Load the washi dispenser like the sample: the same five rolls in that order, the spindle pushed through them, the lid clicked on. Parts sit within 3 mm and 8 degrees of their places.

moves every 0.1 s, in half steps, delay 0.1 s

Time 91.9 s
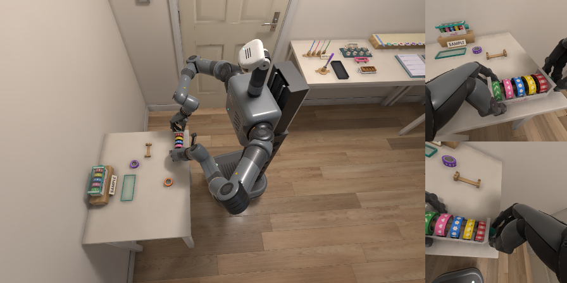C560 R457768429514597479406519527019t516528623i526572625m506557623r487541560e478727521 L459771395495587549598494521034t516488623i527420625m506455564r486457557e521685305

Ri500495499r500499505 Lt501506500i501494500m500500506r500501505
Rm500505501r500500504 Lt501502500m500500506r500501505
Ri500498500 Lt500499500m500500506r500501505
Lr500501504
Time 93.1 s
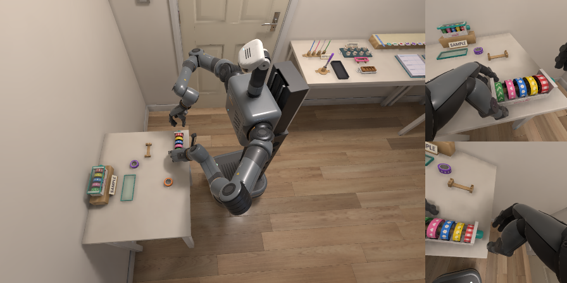C560 R456758435512596476405518526037t516520623i526574625m506573624r487540567e481720528 L459769393495587550598494520046t516496623i527412625m506456575r487460567e523684305

R485400530485500505500e546434545 L480426456
R487420518488502505500e533452529 L450440439497500500500
R490446512492502503500 L422464425496500499500
R493476505496500502500 L403482420
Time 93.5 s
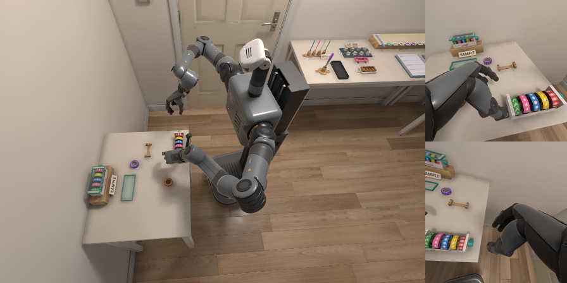C560 R454739441508594467405517525037t516520623i526574625m506573624r487540567e490705537 L452756382495587548598494520049t516498624i528409625m506456575r487460567e532674304

R496494502 L399492419496500499500e477488515
L399494419496500499500e469496515
L401494418496500499500e460498519
L401492418e455502522
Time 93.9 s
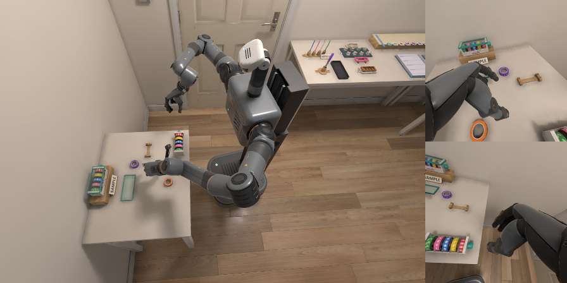C560 R453737441507594466405517525037t516520623i526574625m506573624r487540567e492704538 L430754365496588546598494520049t516498624i528409625m506456575r487460567e528669307

L401494418496498499500e452518519
L400496420496498499500e449536517
L405502424496500499500
L418524433496500499500
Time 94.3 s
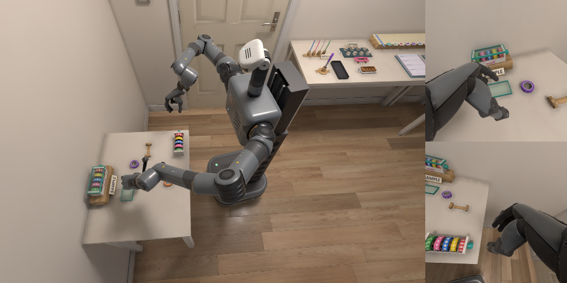C560 R453737441507594466405517525037t516520623i526574625m506573624r487540567e492704538 L408753347496589545598494521049t516498624i528409625m506456575r487460567e517673312

L436544445496500499500
L463552466496500499500
L486546485
L498528496
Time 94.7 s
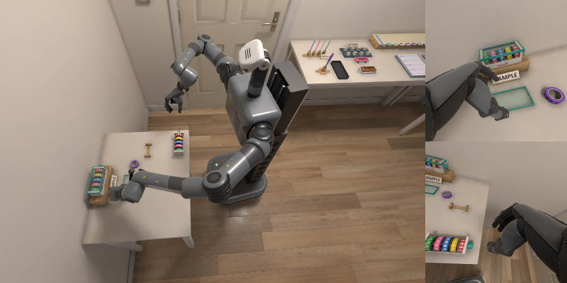C560 R453737441507594466405517525037t516520623i526574625m506573624r487540567e492704538 L396761338498590543598493520049t516498624i528409625m506456575r487460567e507686315

hold
L502500501
hold
L500500500
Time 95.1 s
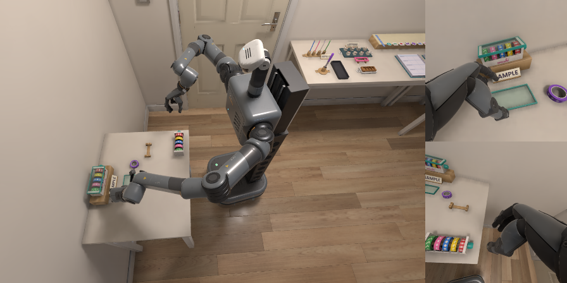C560 R453737441507594466405517525037t516520623i526574625m506573624r487540567e492704538 L396763338497591542598493520049t516498624i528409625m506456575r487460567e506688315

hold
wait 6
L499512507
L498524514
L500534518500502500500e488506511
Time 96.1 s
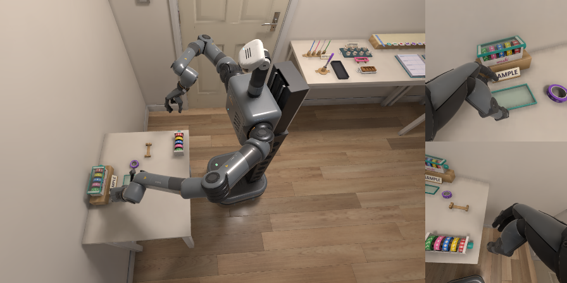C560 R453737441507594466405517525037t516520623i526574625m506573624r487540567e492704538 L396765339497591542598493520049t516498624i528409625m506456575r487460567e506688316

L500536521
L500532518
L500526513
L500514506
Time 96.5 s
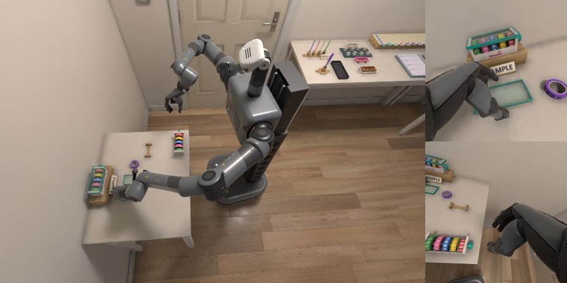C560 R453737441507594466405517525037t516520623i526574625m506573624r487540567e492704538 L396772342498591542598493520049t516498624i528409625m506456575r487460567e503690318

hold
R500500500
Lt501497500i500502500
Lt500492500i499507500
Lt500488500i499511500
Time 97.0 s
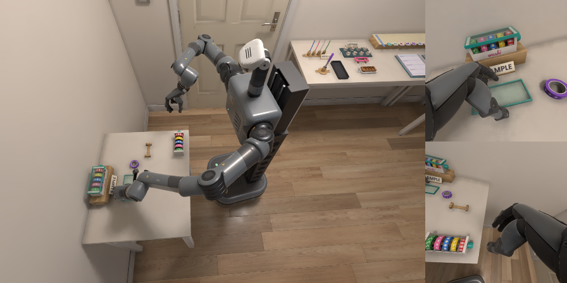C560 R454737441507594466405517525037t516520623i526574625m506573624r487540567e492704538 L396772343497591542598494520049t517498624i528409625m506456575r487460567e503690318

Lt500489500i499512500
Lt500490500i499512500
Lt500496500i500503500
Li499505500m500500499r500500499
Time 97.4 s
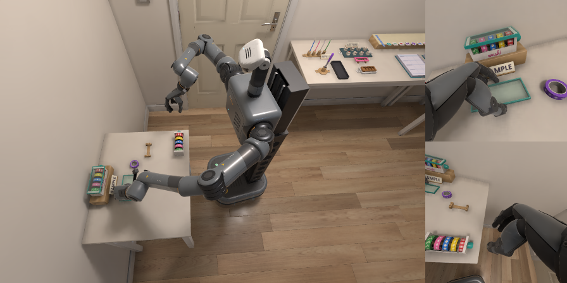C560 R454737441507594466405517525037t516520623i526574625m506573624r487540567e492704538 L396772343497591542598494520035t517488624i527416625m506456575r487460566e503690318

Lt501490499i499512499m500500497r500500497
Lt501485498i499517498
Lm500500497r500500497
Lt501484498i498519498m500500497r500500497
Lm500500497r500500497
Lm500500497r500500497
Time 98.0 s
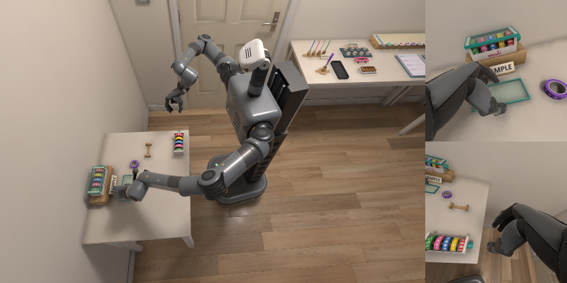C560 R454737441507594466405517525037t516520623i526574625m506573624r487540567e492704538 L396772343497591542598494520033t516486623i527417625m506456570r487460562e503690318

Lt502484498m500500497r500500497
hold
Lm500500497r500499498
hold
hold
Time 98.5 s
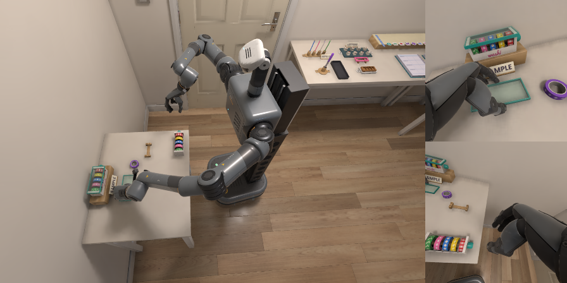C560 R454737441507594466405517525037t516520623i526574625m506573624r487540567e492704538 L396772343497591542598494520033t516486624i527418625m506456566r487459558e503690318

L503488500m500499498r500499499
L504464501
L509430508
L519412521t503483498r500499499
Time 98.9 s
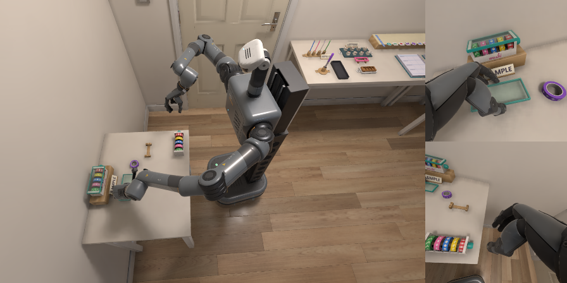C560 R453737441508594466405517525037t516520623i526574625m506573624r487540567e492704538 L396767343497591542598494520034t515487624i527418625m506455564r487458557e504688318

L542430544e531424495
L563460565e533418502
L577484576e538448490
L579496580501498498500e543490471
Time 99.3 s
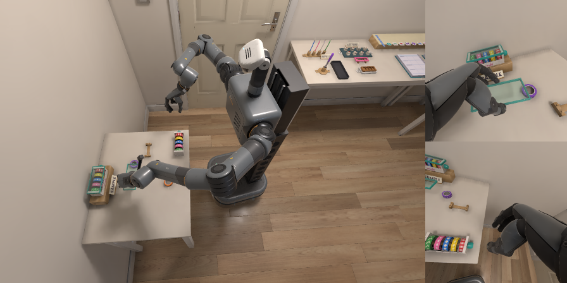C560 R453737441508594466405517525037t516520623i526574625m506573624r487540567e492704538 L407755354497591542598494520034t515487624i527418625m506455564r486457556e510673316

L580498582
L579496580
L577494582502500501500
L577496582
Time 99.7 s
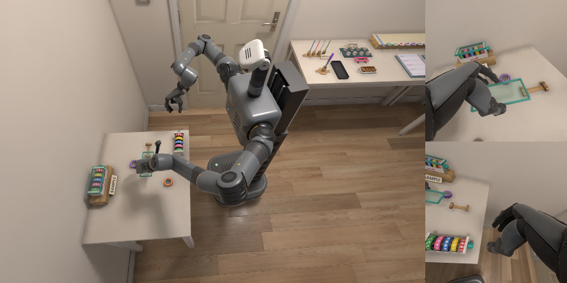C560 R453737441508594466405517525037t516520623i526574625m506573624r487540567e492704538 L424754371497591542598494521034t515487624i527418625m506455564r486457556e519673310

L577496582e509506492
L577494579e501504498
L577496579500500500500e494506500
L579498580e486506507
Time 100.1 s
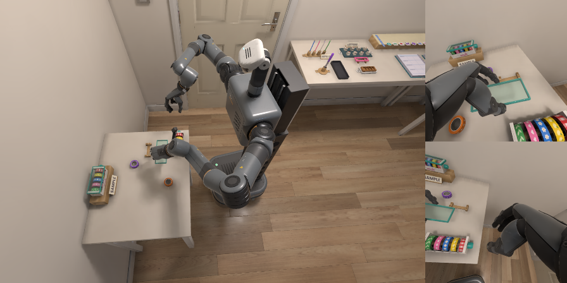C560 R453737441507594466405517525037t516520623i526574625m506573624r487540567e492703538 L441753388496591542598494521034t515487624i527418625m506455564r486457556e522675308

L574498579e477506512
L568504571t504483498i498518497e470508517
L548520549
L526532525
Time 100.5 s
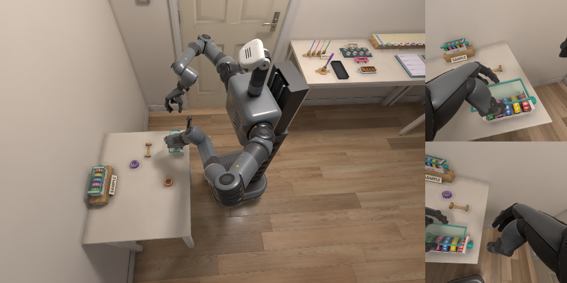C560 R454737441507594466405517525037t516520623i526574625m506573624r487540567e492704538 L457754405496591542598495522034t516487624i527418625m506455564r486457556e515678311

L509524508
L502510501
hold
hold
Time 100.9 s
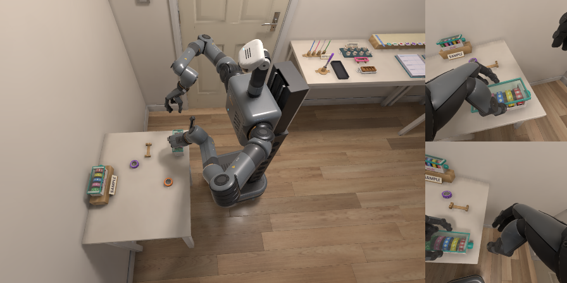C560 R453737441507594466405517525037t516520623i526574625m506573624r487540567e492704538 L458757406496591542598494521034t517487624i527418625m506455564r486457556e514681311

hold
hold
L498500499500498500500
hold
hold
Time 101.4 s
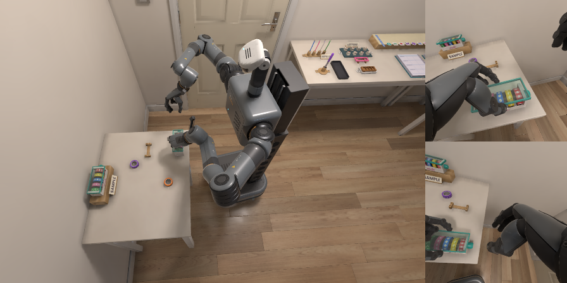C560 R453737441507594466405517525037t516520623i526574625m506573624r487540567e492704538 L458757406496591542597494522034t517487624i527418625m506455564r486457556e514681311

L503504500
L506510500497502500500
L504514501
L500514500
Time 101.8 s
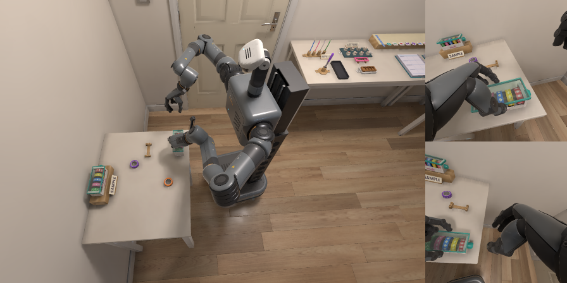C560 R453737441507594466405517525037t516520623i526574625m506573624r487540567e492704538 L458758406496591541598495522034t517487624i527418625m506455564r486457556e513682311

L500512500
L501510498
hold
L500504500
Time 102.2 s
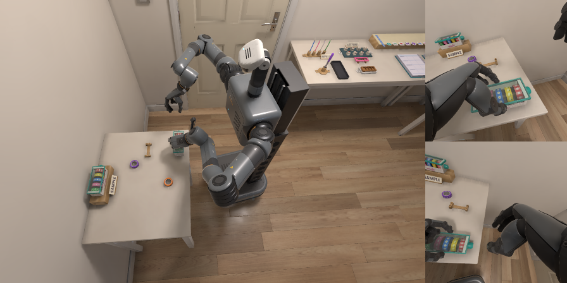C560 R453737441507594466405517525037t516520623i526574625m506573624r487540567e492704538 L458761406496591541598495521034t517487624i527419625m506455564r486457556e512684311

hold
hold
L500508500t502478497i498521497
L500512500t503467492i497531492
L500516500t503465491i497533491
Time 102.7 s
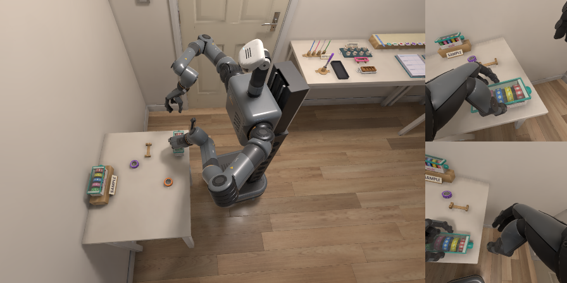C560 R454737441507594466405517525037t516520623i526574625m506573624r487540567e492704538 L458761406496591541598495521034t517487624i527419625m506455564r486457556e512684311

L500520500t504464491i497534491
L500524497
L500526497t503465492i497534491
L498526499
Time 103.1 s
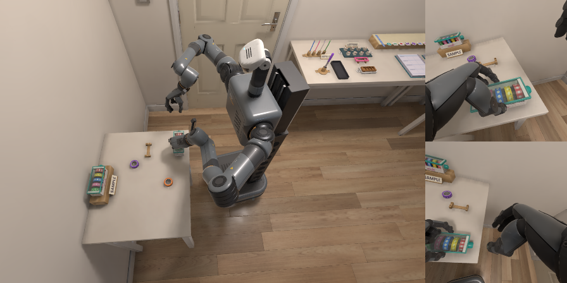C560 R454737441507594466405516525037t516520623i526574625m506573624r487540567e492704538 L459762406495591542598496521033t517487623i527419625m506455564r486457556e512685311

L498526499
hold
hold
L498506499e495492506
L498492499t502473495i498526495e499480504
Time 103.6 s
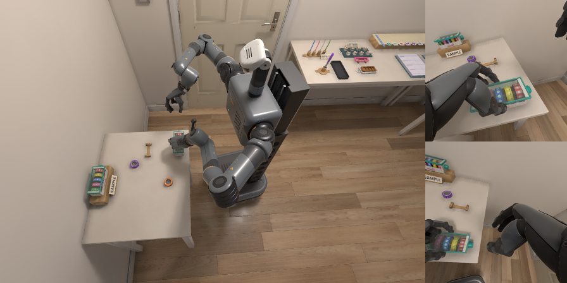C560 R454737441507594466405516525037t516520623i526574625m506573624r487540567e492704538 L458762406495591542598496521033t517487623i527419625m506455564r486457556e512686311

L500492500t501491499i499509499
L501492498t501500500i500499500
Lt502502500i500499500
Lt502502500i500499500
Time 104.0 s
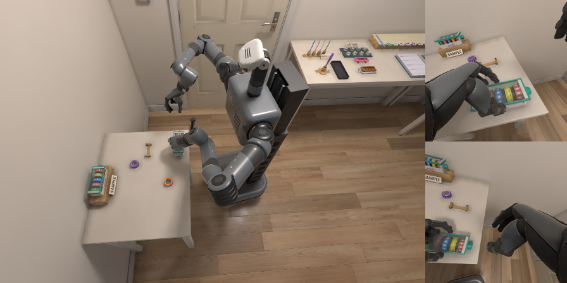C560 R453737441508594466405517525037t516520623i526574625m506573624r487540567e492704538 L458761406496591541598494521035t515488623i527418625m506455564r486457556e512683311

Lt501502500i500499500
Lt501507500i501496500m500500502r500501502
Lt501507500i501492500m500501505r500501505
Lt500505500i500495500m500502507r500502506
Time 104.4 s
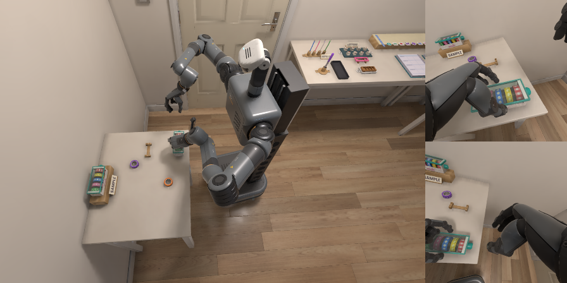C560 R453737441507594466405517525037t516520623i526574625m506573624r487540567e492703538 L458760406496591541598495521040t517491624i527415625m506455564r486458557e512683311

Li500499500m500501508r500502506
L500498500r500501505
L498484499m500500504r500500504
L498470496m500500502
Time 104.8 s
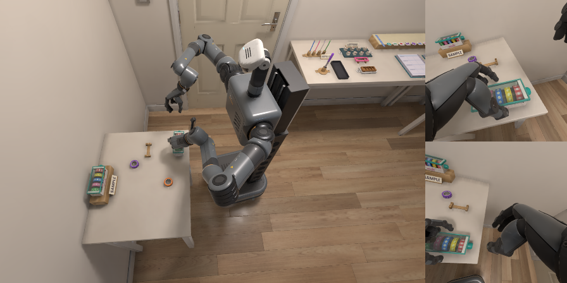C560 R453737441507594466405517525037t516520623i526574625m506573624r487540567e492703538 L459760406496591541598495521046t517496624i527411625m506456573r487460564e513683311

L497466492e515450505
L496468489e515406526
L495466485e519382543
L494466482e528390545
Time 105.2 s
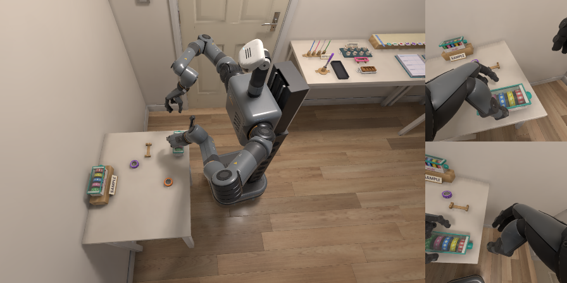C560 R454737441507594466405517525037t516520623i526574625m506573624r487540567e492704538 L458754404496591541598495521046t517496624i527411625m506457575r487460566e515671313

L494466474e535414533
L484460442e561452497
L475454410e585494457
L470454393e590524440
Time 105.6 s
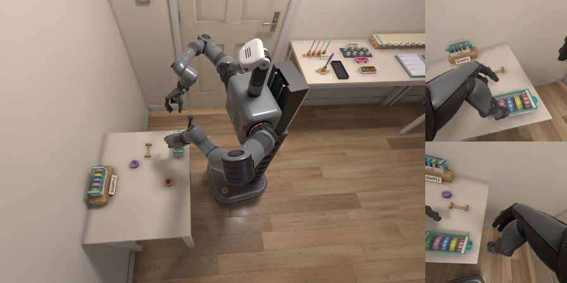C560 R453737442507594466405517525037t516520623i526574625m506573624r487540567e492704538 L456746397496591541598495521046t517496624i527411625m506456575r487460566e524653318

L469456392e584538445
L471462402e570536458
L477468417e553532472
L482476438e537524482
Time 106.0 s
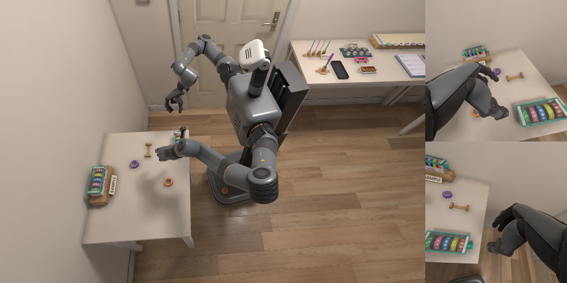C560 R454737441507594466405517525037t516520623i526574625m506573624r487540567e492704538 L449736372496591541598495521046t517496624i527411625m506456575r487460566e545662306

L488484458
L496492480500500500500
L498496493
hold
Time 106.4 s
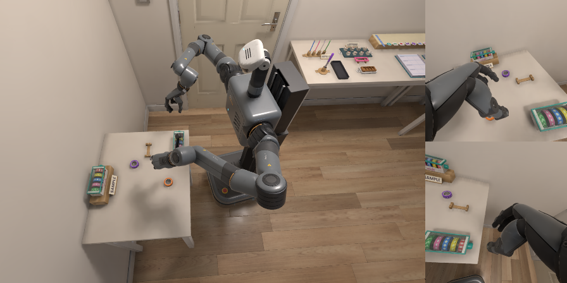C560 R453737441507594466405517525037t516520623i526574625m506573624r487540567e492704538 L446733365496591541598495521046t517496624i527411625m506456575r487460566e548663304

hold
hold
hold
hold
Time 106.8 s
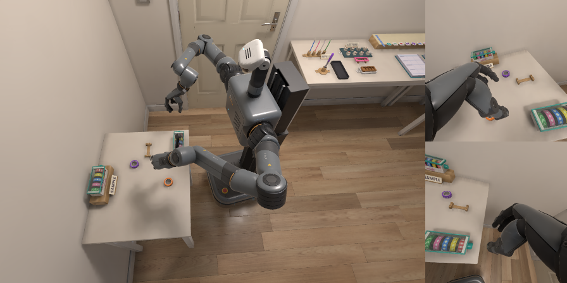C560 R453737441507594466405517525037t516520623i526574625m506573624r487540567e492704538 L446733365496591541598495521046t517496624i527411625m506456575r487460566e548663304

hold
hold
hold
hold
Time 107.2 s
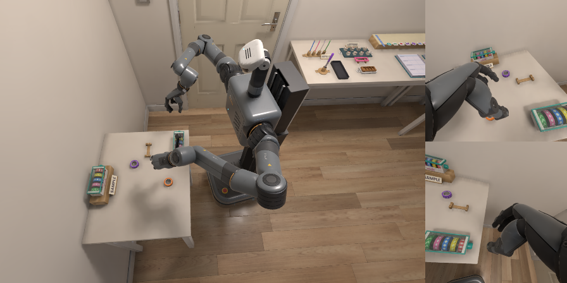C560 R453737441507594466405517525037t516520623i526574625m506573624r487540567e492704538 L446733365496591541598495521046t517496624i527411625m506456575r487460566e548663304

done
